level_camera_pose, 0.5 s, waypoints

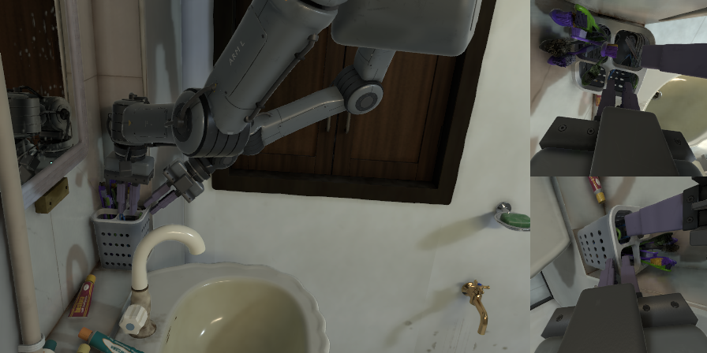R -242 506 1020, -75 62 -23, -64 -76 3, 13. L -283 486 965, -10 100 1, 99 10 -4, 14. Base. Camera 642, 2 38 93, 100 -5 0
R439627505425562477436424503013 L429621491490600501599510496014 B500500500

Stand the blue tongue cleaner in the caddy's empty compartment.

R439626505425562477436423503009 L425624491491600500600509496014
